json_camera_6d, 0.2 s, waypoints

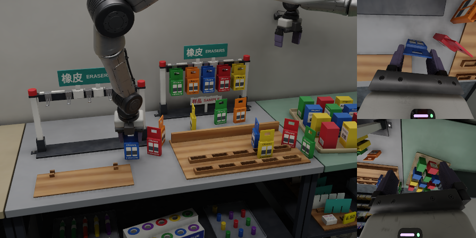R 473 -334 1697, -1 90 43, 85 -22 48, 94. L -166 59 1354, -3 70 71, 100 -3 7, 52. Base. Camera 1583, 0 -90 -43
{"right": {"position": [0.473, -0.334, 1.697], "rotation": [-0.528, -0.370, 0.764, 0.849, -0.218, 0.481], "gripper": 0.094}, "left": {"position": [-0.166, 0.059, 1.354], "rotation": [-0.066, -0.713, 0.698, 0.997, -0.029, 0.065], "gripper": 0.052}, "base": [0.000, 0.000, 0.000]}

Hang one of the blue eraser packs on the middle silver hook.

{"right": {"position": [0.473, -0.334, 1.697], "rotation": [-0.528, -0.371, 0.764, 0.849, -0.220, 0.480], "gripper": 0.094}, "left": {"position": [-0.166, 0.058, 1.353], "rotation": [-0.067, -0.712, 0.699, 0.997, -0.029, 0.066], "gripper": 0.047}, "base": [0.000, 0.000, 0.000]}
